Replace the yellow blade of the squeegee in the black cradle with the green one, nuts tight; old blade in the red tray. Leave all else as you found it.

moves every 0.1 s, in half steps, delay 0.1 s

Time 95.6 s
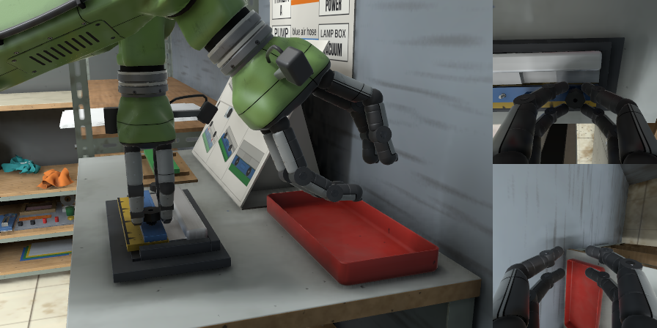C514 R528532372568573498430565471030t518477647i518523647m482523647r482477647e410505375 L470555411500600501523501403017t518516647i518483647m482484646r482516647e401500446

hold
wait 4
L498500500
hold
hold
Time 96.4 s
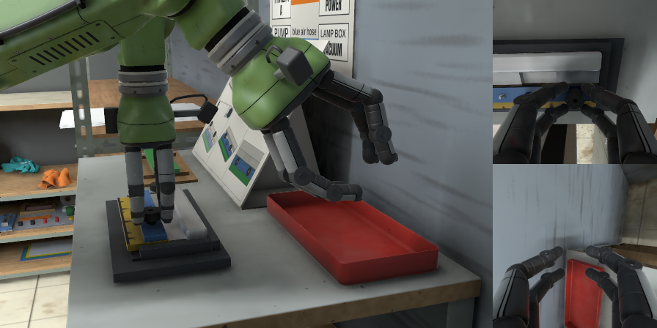C514 R528532372568573498430565471030t518477647i518523647m482523647r482477647e410505375 L470555411500600501524501403017t518516647i518483647m482484646r482516647e401499446

L496498501
Lt500495500i500505500m500504500r500495500
L498498502498498500500
L498498502498496500500t500495500i500506500m500504500r500495500
Lt500498499i500503499r500497499
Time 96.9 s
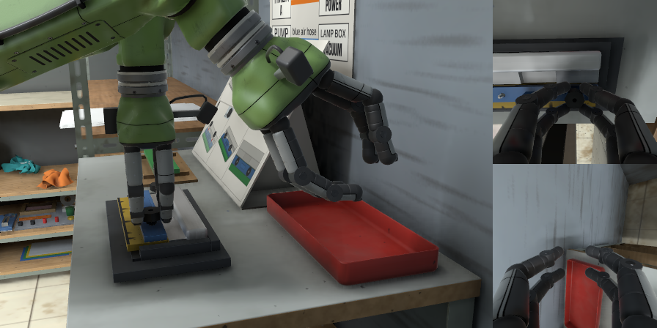C514 R528532372568573498430565471030t518477647i518523647m482523647r482477647e410505375 L470555411500600500524500403010t518513647i518487647m482486646r482513647e401499446

L496500501500496500500t500493497i500510495m500510496r500489495
Lt500488495i500517492m500517493r500482492
L498498502500488498500t500491496i500514494m500513494r500486494
L498496502500472498500t500491496i500514494m500513494r500487494
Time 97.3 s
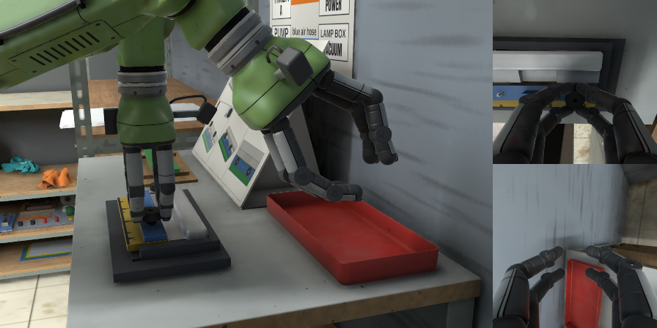C514 R528532372568573498430565471030t518477647i518523647m482523647r482477647e410505375 L469556411500600500527500404000t518508645i518492645m482492645r482507645e401500446

L498496502500448500500i500512495m500511495r500489495
L498496502500418500500t500493497i500511496m500510496r500490496
L498496502500400500500i500510495m500509496
L498496500500394500500m500510496
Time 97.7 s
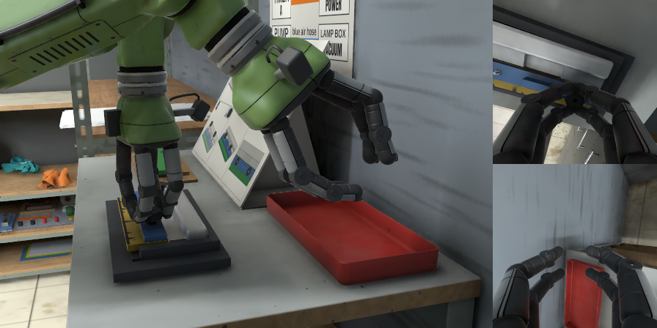C514 R528532372568573498430565471030t518477647i518523647m482523647r482477647e410505375 L469556411500600500562500422000t519507645i518494645m482493645r482507645e401501446

L498498500500392500500i500510495
L498498502500392500500i500509496m500509496r500491496
L498498502500394500500t500495498i500508497m500507497r500493497
L498498502500394500500t500496499i500506498m500505498r500494498
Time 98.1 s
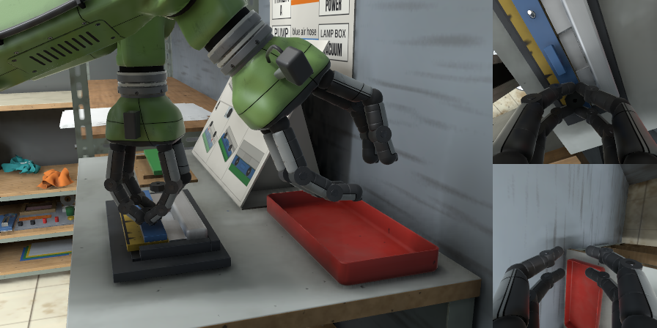C514 R528532372568573498430565471030t518477647i518523647m482523647r482477647e410505375 L469556411500600500600500492000t519507645i518494645m482493645r482507645e401504446

L498498502500392500500t500497499i500505498r500495498
L498498502500392500500i500504498m500504499r500496499
L498498502500394500500t499499499i500503499m500502499r500498499
L498498502500394500500t499499500i500501500m500501500r500499500
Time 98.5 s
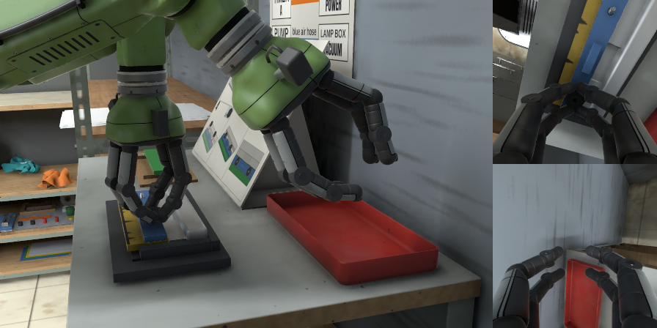C514 R528532372568573498430565471030t518477647i518523647m482523647r482477647e410505375 L469555411500600500574500568000t519508646i518493646m482492645r482507645e402506446

L498498502500392500500t499500500m500501500
L498498502500394500500i500501500m500501500r500500501
L498498502500394500500i500500499m500501500
L498498502500392500500m500501500r500501500
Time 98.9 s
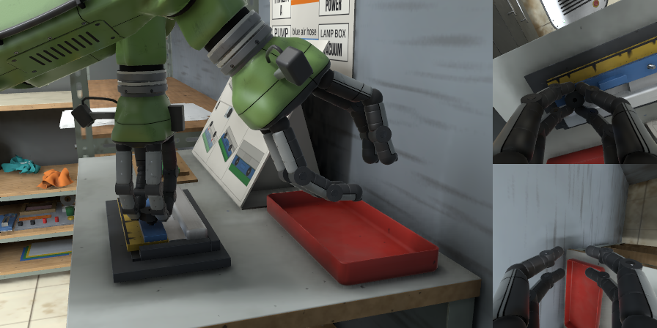C514 R528532372568573498430565471030t518477647i518523647m482523647r482477647e410505375 L469555411500600500502500600000t518509646i518492646m482491646r482507646e402508445

L498500502500392500500t500501500i500499500m500500499
L498500502500392500500m500499500
L498498502500394500500m500499500
L498498502500394500500t500498499i500503499m500502499r500498499
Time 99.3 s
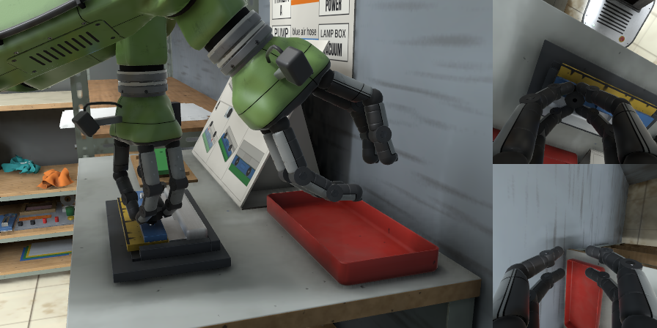C514 R528532372568573498430565471030t518477647i518523647m482523647r482477647e410505375 L470555411500600500428500569002t519509646i518491646m482491646r482508646e403509445

L498498500500394498500t500496499i500506498m500505498r500495498
L498498502500392498500i500507498m500506498r500494498
L498496502498418500500t500496498m500506498
L498490502498462500500t500497499i500504498m500504499r500496498
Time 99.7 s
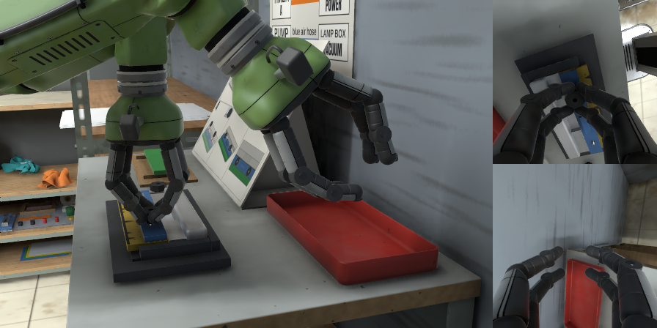C514 R528532372568573498430565471030t518477647i518523647m482523647r482477647e410505375 L469555411500600501400500494000t519508646i518492646m482492645r482508645e403510445

L496486501500490500500t500499500i500503499m500502500r500497499
L496484501i500502499m500501500r500498499
L498488500t499500500i500501500m500501500r500499500
L498494500m500500499
